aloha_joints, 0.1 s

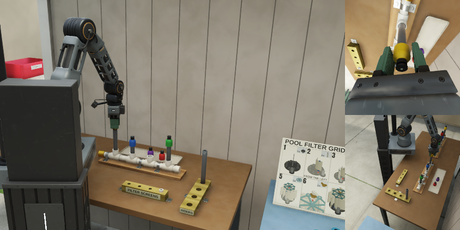R joints 31 17 131 0 31 59, 348 -170 206, 1 0 -100, 100 0 1, 38. Torso joints 590. Base. Camera -1204 -368 774, 95 -5 -31, -4 -100 3
[0.533, 0.300, 2.293, 0.003, 0.544, 1.032, 0.40, 0.590, 0.000, 0.000, 0.000]

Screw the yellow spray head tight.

[0.532, 0.299, 2.294, 0.001, 0.542, 0.527, 0.40, 0.590, 0.000, 0.000, 0.000]
